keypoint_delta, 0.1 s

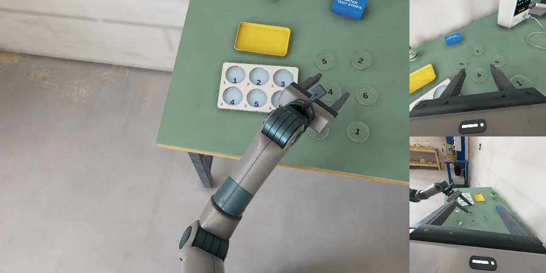R 490 678 369, -81 36 47, 51 2 86, 128. L 234 937 453, 56 56 61, 74 0 -68, 74. Camera 989, -9 94 33, 100 10 0

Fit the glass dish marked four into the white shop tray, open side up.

R500500500500500500500500500 L504507503
